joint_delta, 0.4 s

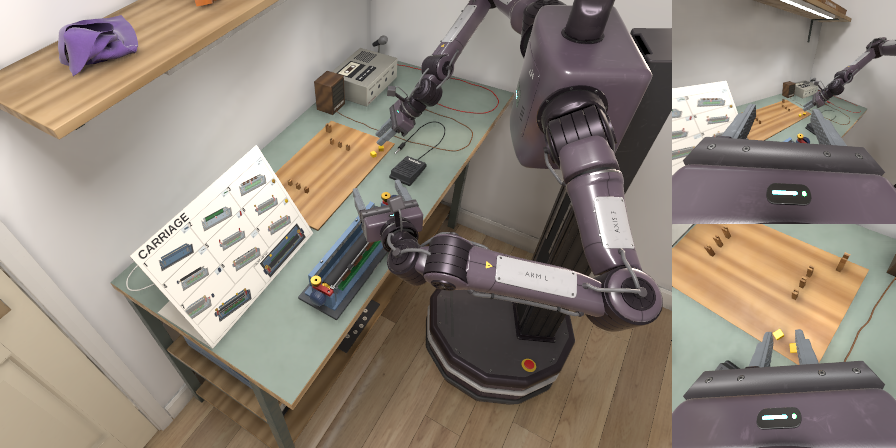R joints 82 74 -121 124 -13 -40 -80, 472 -240 73, 65 10 -75, 17 -99 1, 32. L joints -30 65 37 112 -47 52 -128, 443 274 337, 36 -93 -9, -93 -36 0, 80. Torso joints 754. Base. Camera 394 983 1032, 13 -65 -75, -99 -14 -5

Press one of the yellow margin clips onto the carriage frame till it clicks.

R496520504490493514513500 B500500500
